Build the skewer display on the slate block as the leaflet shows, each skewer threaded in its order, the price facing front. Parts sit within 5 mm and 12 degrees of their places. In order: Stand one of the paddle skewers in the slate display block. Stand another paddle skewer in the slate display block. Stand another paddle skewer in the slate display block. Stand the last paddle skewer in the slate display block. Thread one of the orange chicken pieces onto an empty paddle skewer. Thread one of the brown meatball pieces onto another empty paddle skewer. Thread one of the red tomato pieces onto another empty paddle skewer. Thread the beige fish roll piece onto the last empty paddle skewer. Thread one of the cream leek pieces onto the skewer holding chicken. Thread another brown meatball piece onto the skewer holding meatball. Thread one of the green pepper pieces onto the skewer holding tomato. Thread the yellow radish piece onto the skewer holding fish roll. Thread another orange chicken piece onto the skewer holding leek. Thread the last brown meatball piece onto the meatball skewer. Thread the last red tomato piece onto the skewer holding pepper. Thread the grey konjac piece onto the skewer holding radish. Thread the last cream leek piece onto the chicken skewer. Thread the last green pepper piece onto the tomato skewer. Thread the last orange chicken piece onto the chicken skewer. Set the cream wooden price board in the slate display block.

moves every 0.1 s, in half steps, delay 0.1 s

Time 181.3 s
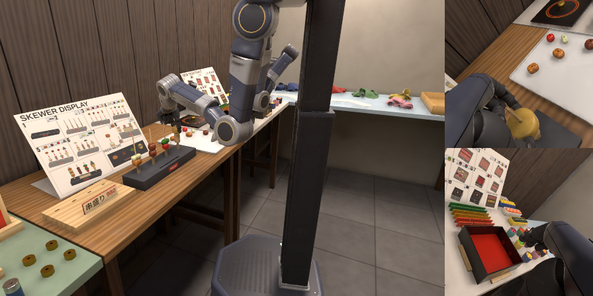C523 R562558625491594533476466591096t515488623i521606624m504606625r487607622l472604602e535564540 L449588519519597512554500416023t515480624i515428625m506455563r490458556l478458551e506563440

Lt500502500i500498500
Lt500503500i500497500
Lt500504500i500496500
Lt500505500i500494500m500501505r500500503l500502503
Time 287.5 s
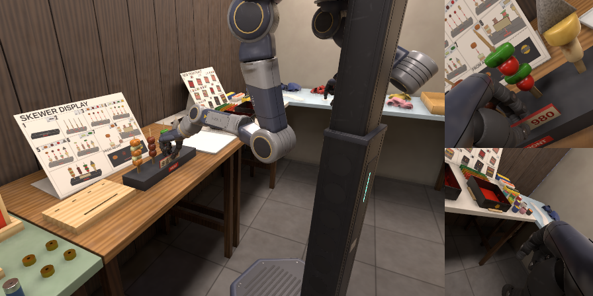C523 R621568558490594533474466590023t515520624i515573626m507544574r490541566l479539560e628523442 L447605489483598510590519460002t515463624i524447626m507446625r490457556l478458551e529562413

Lt500501500i500499500m500499500
Lt500501500i500498500m500498500
Lt500503500i500497500m500497500
Lt500503500i500496500m500496500
Lt500506500i500492500m500494500r500502502l500501502
Lt500503500m500495500r500501504l500501503
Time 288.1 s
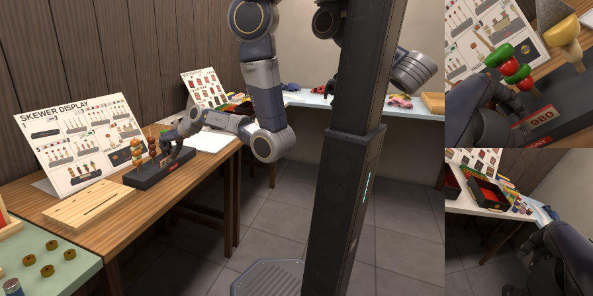C523 R621569558490594533475466590023t515520624i515573626m507544574r490541566l479539560e628523442 L447605489483598510590519460009t514466624i524443626m507442625r490457556l478458551e529562413

Lt501502500r500502507l500501503
Ll501502505
Lr500500504l500501503
L501492499r500500502l500500503
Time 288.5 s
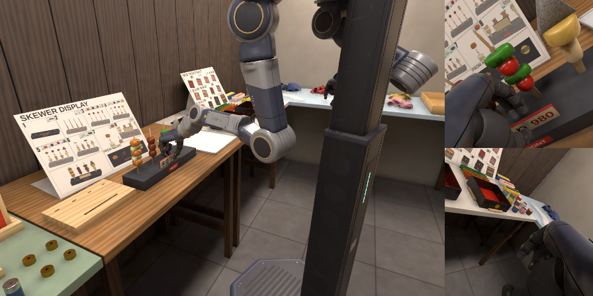C523 R621568558490594533474466590023t515520624i515573626m507544574r490541566l479539560e628523442 L447605489483598510590519460016t515469624i524437626m507438625r490459562l478460555e529562413

L503482497r500500502l500500502
L506470497
L509460494r500500502
L518446490r500501501l501500501
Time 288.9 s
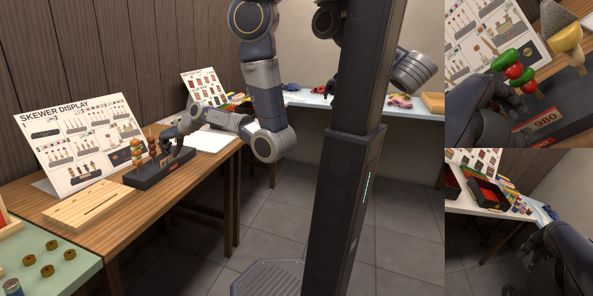C523 R621568558490594533474466590023t515520624i515573626m507544574r490541566l479539560e628523442 L447602489483598510590519460017t515469624i524437626m507438625r490459565l478460558e530562412

L528432483t500501500m500499500
L526418475t500507500i500494500m500493500
L514408466l500501501
L499404462500500500500
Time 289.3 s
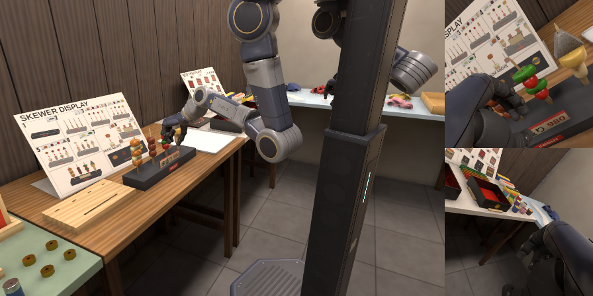C523 R621569558490594533474466590023t515520624i515573626m507544574r490541566l479539560e628523442 L452587485483598510590520460020t515471624i524436626m507435625r490460566l479460559e533561411

L485406459
L476406456
L476404456
L478408457
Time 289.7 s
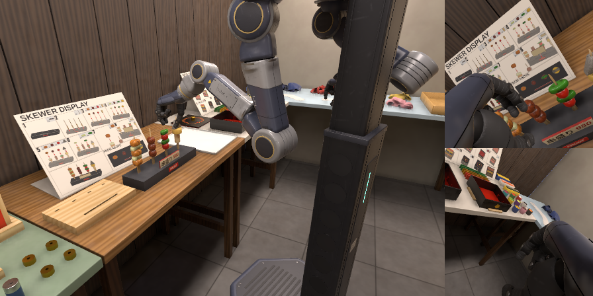C523 R621568558490594533474466590023t515520624i515573626m507544574r490541566l479539560e628523442 L450564475483598511590520460030t515476624i524431626m507431625r490460566l478461560e525563415

L479416462
L485434470
L489456480
L494476489
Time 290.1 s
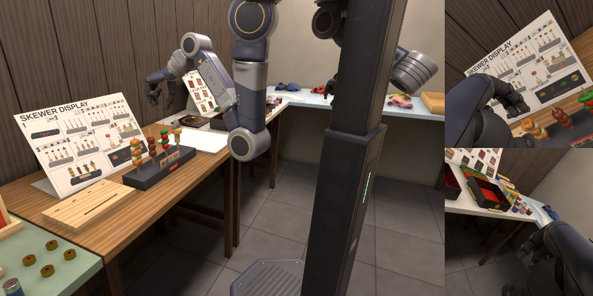C523 R621568558490594533474466590023t515520624i515573626m507544574r490541566l479539560e628523442 L446547468483598511590520460030t515476624i524431626m507431625r490460566l478461560e510564420

hold
hold
hold
hold
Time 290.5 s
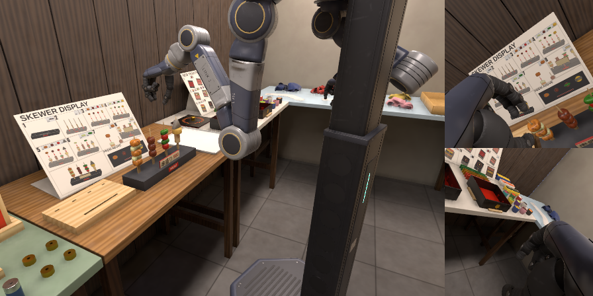C523 R621568558490594533474466590023t515520624i515573626m507544574r490541566l479539560e628523442 L445545467483598510590520460030t515476624i524431626m507431625r490460566l478461560e508564421

hold
L500500500
hold
hold
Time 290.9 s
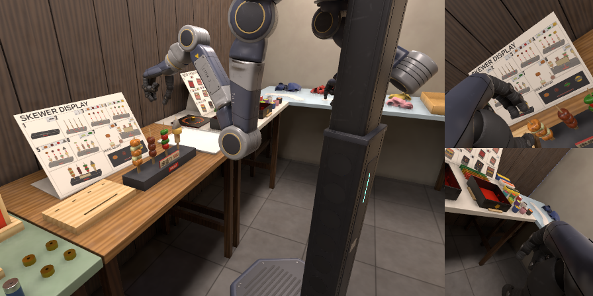C523 R621568558490594533474466590023t515520624i515573626m507544574r490541566l479539560e628523442 L445545467483598510590520460030t515476624i524431626m507431625r490460566l478461560e508564421

hold
hold
hold
hold
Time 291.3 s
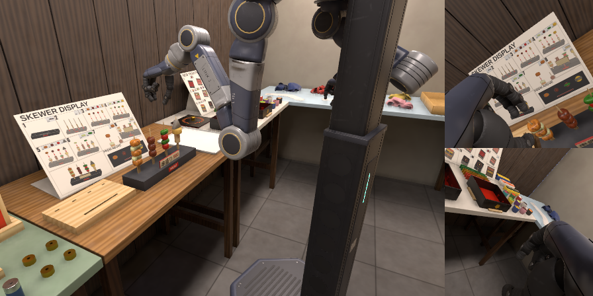C523 R621568558490594533474466590023t515520624i515573626m507544574r490541566l479539560e628523442 L445545467483598510590520460030t515476624i524431626m507431625r490460566l478461560e508564421

done
